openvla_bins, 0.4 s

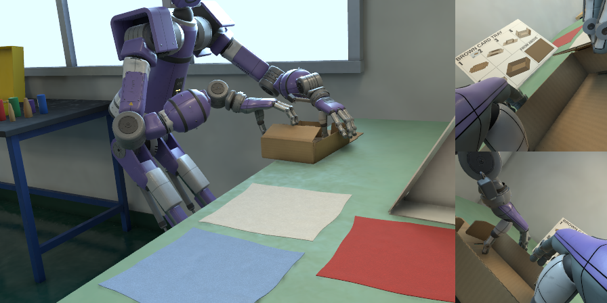R 163 -69 1525, 55 83 8, 80 -49 -34, 86, tips 16 -3 125, 21 96 126, 4 99 125, -13 94 122. L 335 -43 1541, 21 98 -6, -33 13 93, 96, tips 15 8 123, 22 -108 123, 4 -107 125, -13 -107 122. Base. Camera 1228, -8 -96 -27

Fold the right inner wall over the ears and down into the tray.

128 128 128 128 128 128 226 128 128 128 128 128 128 128 128 128 128 128 128 127 130 128 129 133 129 255 128 128 128 128 128 128 128 128 128 128 128 128 128 128 128
